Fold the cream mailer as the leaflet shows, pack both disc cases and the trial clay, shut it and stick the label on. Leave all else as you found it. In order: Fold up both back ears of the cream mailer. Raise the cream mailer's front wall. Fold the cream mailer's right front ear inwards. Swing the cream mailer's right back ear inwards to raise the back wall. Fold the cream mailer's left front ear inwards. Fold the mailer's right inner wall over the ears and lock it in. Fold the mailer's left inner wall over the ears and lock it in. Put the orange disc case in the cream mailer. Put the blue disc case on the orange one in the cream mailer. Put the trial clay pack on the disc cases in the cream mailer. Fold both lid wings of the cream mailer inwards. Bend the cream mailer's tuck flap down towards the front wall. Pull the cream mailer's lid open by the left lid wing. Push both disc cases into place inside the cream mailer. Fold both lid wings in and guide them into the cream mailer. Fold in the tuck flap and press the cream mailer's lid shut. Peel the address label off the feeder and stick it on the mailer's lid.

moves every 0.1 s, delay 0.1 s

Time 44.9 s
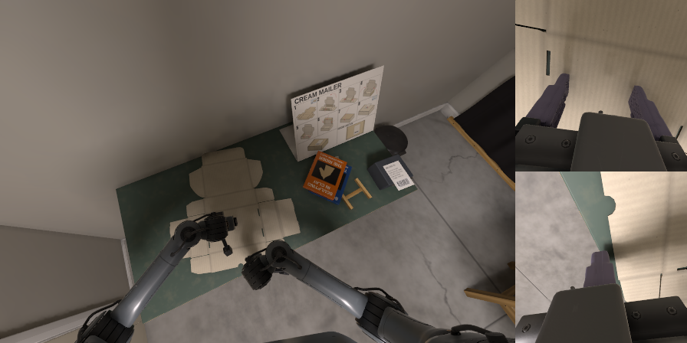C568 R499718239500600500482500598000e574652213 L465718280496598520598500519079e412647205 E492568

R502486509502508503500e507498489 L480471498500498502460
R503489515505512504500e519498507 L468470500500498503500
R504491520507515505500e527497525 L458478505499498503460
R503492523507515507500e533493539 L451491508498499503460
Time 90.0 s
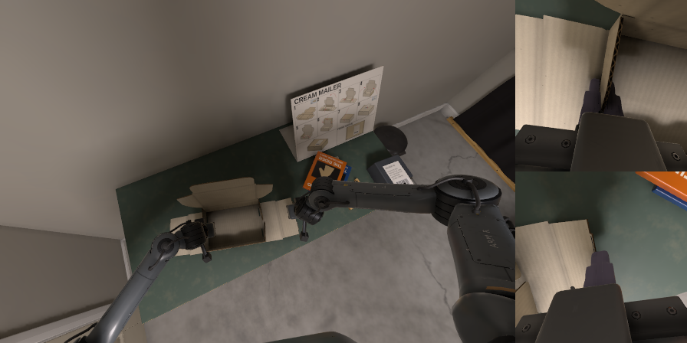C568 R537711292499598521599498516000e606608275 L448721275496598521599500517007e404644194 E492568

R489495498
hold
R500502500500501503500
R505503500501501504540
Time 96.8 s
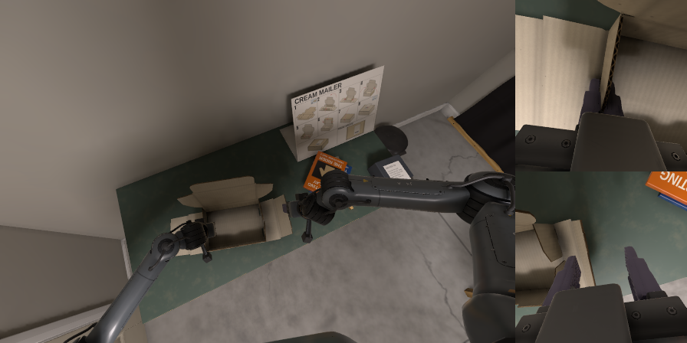C568 R535691292487596525598509516060e617600272 L448721275497598521599500517007e404644194 E492568

R516500501500500498500
R505500501
hold
hold
R501508500500500498500
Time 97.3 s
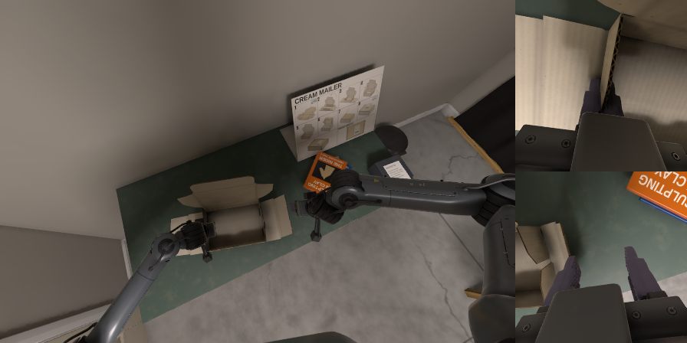C568 R539691292489596525598508516060e619598271 L448721275497598521599500517007e404644194 E492568

R502517500501500497500
R500522499501500496500
R498521500501500496500
R493513499500500498500
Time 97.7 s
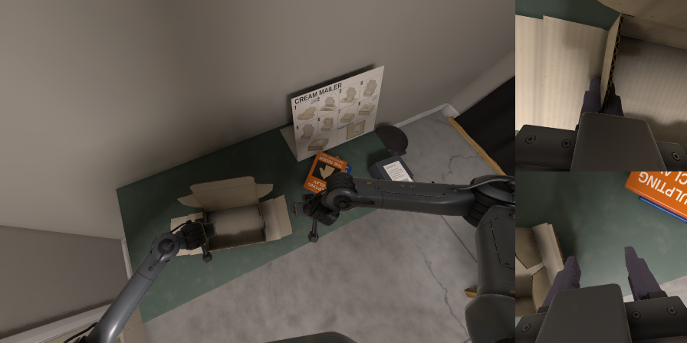C568 R539697292493596526599503516060e616602272 L448721275497598521599500517007e404644194 E492568

R490505498500500500500
R485498497499500503500
R482494496499500505500
R479493496500500506500e494500504
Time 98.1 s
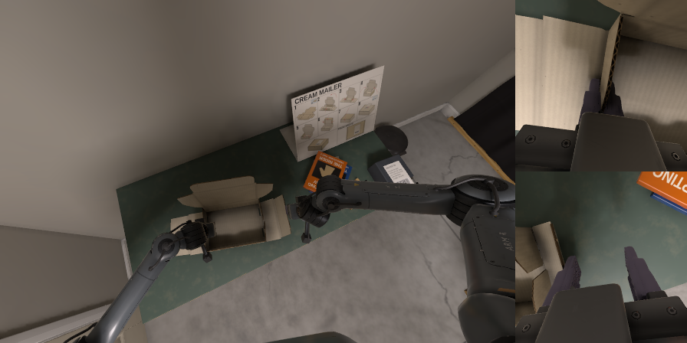C568 R534700292491596525599505516059e611605274 L448721275497598521599500517007e404644194 E492568

R478494495501500506500
R480494496504500506500
R482495496508501506500
R481496496512501505500
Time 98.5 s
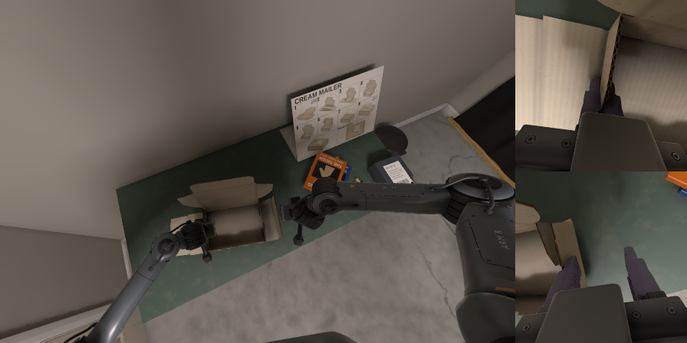C568 R526697290484595528598512516059e610606275 L448721275496598521599500517007e404644194 E492568

R481497495513501503500
R478498494511502502500
R474501494509501502500e478507509
R472505494508501504500e472500517
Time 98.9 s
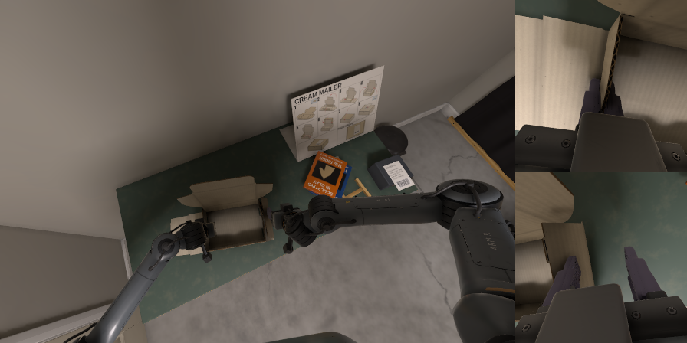C568 R516695289480588544598515515059e607610273 L448721275497598521599500517007e404644194 E492568

R474510494508501505477e466495522
R480514495507501506500e461492524
R486516497505501506500e461490522
R491512498504501504500e470495513
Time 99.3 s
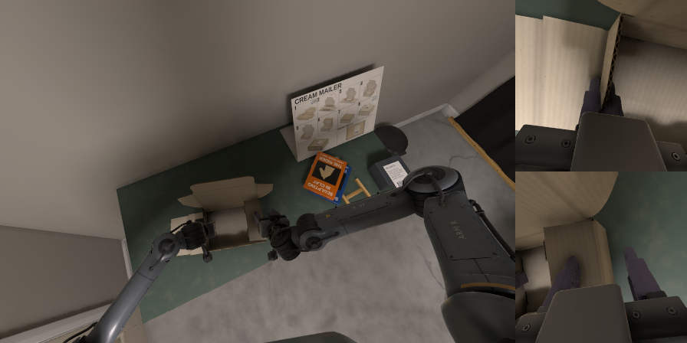C568 R505700286475580554597520515059e593609282 L448721275496598521599500517007e404644194 E492568

R493508498503500502500
R496506499
R497505499501500498500
R498506499502501495500
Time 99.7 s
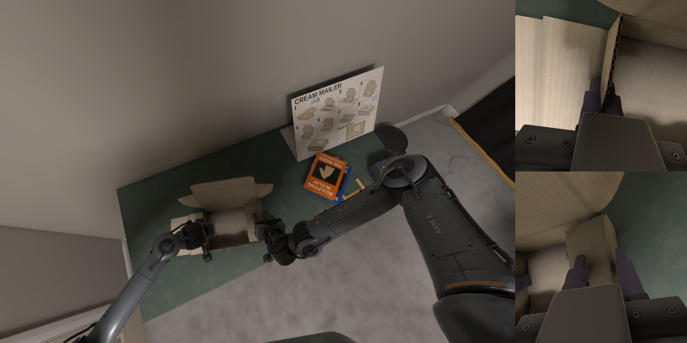C568 R505703284472576558596523516037e586608284 L451721273496598521598500518007e408643191 E492568

R498509499502500492486
R501513499503500489500
R499516498503500490500
R500517498501500492500
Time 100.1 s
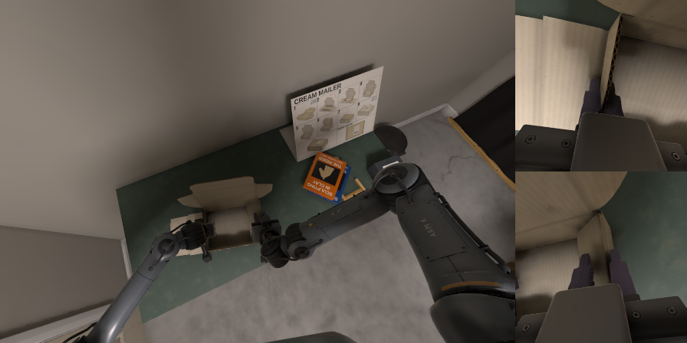C568 R505706284481576562598511516024e583614281 L451721273496598521598500517007e408643191 E492568

R502516499500500495500
R503516500500500497500
R504514500500500498500
R505514500
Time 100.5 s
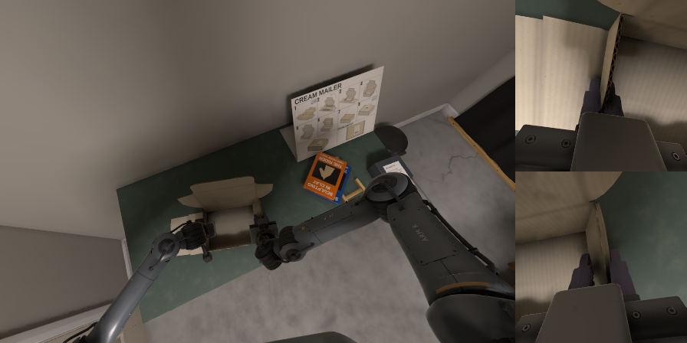C568 R505711284488576564599502516025e580619278 L451721273496598521598500518007e408643191 E492568

R505512500
R505508500499500498500
R505505500
hold
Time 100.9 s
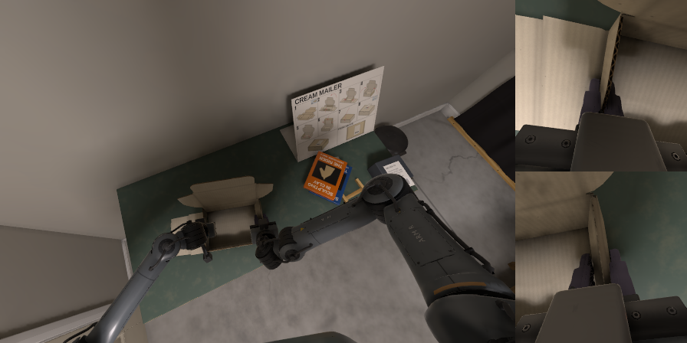C568 R502714286489576564599501516024e577620279 L448721275497598521599500517007e404644194 E492568

hold
R501500499500500500500 L502500499500500500500
hold
R501500500
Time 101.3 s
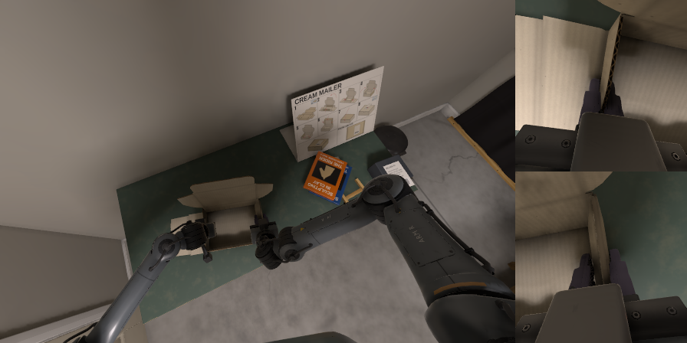C568 R502715286488576564599501516024e576620280 L448721275496598521599500517007e404644193 E492568

hold
hold
R502503501500500497493
R504504501500500495500
